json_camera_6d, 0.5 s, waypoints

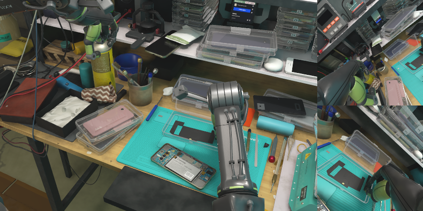R 160 71 873, 0 77 64, 38 -59 71, 0, tips 16 37 124, 17 55 125, 7 45 63, -10 43 56, -22 42 50. L -133 -129 810, 2 77 64, -44 58 -69, 24, tips 16 -19 107, 17 -72 108, 6 -43 75, -10 -40 66, -21 -39 60. Camera 642, 0 -78 -63
{"right": {"position": [0.160, 0.071, 0.873], "rotation": [-0.925, -0.243, 0.293, 0.381, -0.589, 0.713], "gripper": 0.000, "thumb": [0.016, 0.037, 0.124], "index": [0.017, 0.055, 0.125], "middle": [0.007, 0.045, 0.063], "ring": [-0.010, 0.043, 0.056], "little": [-0.022, 0.042, 0.050]}, "left": {"position": [-0.133, -0.129, 0.810], "rotation": [0.899, 0.262, -0.352, -0.438, 0.582, -0.685], "gripper": 0.024, "thumb": [0.016, -0.019, 0.107], "index": [0.017, -0.072, 0.108], "middle": [0.006, -0.043, 0.075], "ring": [-0.010, -0.040, 0.066], "little": [-0.021, -0.039, 0.060]}}

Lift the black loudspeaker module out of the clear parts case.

{"right": {"position": [0.143, 0.036, 0.835], "rotation": [-0.900, -0.405, 0.159, 0.390, -0.590, 0.707], "gripper": 0.001, "thumb": [0.016, 0.047, 0.121], "index": [0.018, 0.045, 0.121], "middle": [0.006, 0.045, 0.063], "ring": [-0.011, 0.044, 0.055], "little": [-0.022, 0.042, 0.050]}, "left": {"position": [-0.120, -0.122, 0.791], "rotation": [0.739, 0.272, -0.616, -0.611, 0.655, -0.444], "gripper": 0.017, "thumb": [0.017, -0.024, 0.106], "index": [0.018, -0.067, 0.107], "middle": [0.006, -0.043, 0.073], "ring": [-0.010, -0.040, 0.066], "little": [-0.020, -0.039, 0.060]}}
